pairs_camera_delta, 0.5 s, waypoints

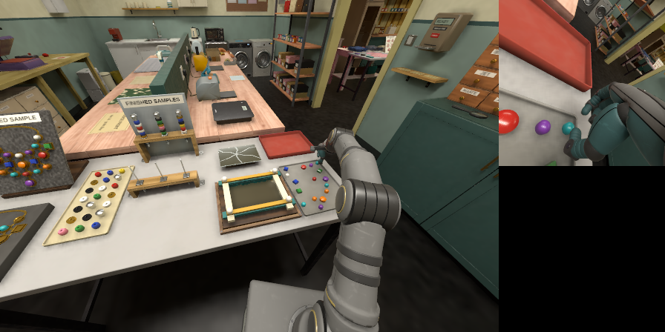R 321 -29 773, 0 74 68, 21 -66 72, 14, tips 14 21 91, 14 58 91, 6 36 62. Base. Head 8 42. Camera 528, 0 -74 -68

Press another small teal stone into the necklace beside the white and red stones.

position x=-1 y=+14 z=+8 grip=-3 thumb thumb_x=+1 thumb_y=+3 thumb_z=+0 index index_x=+0 index_y=-3 index_z=+0 middle middle_x=+0 middle_y=+0 middle_z=-1 | base forward=+0 left=+0 turn_left=+0.0
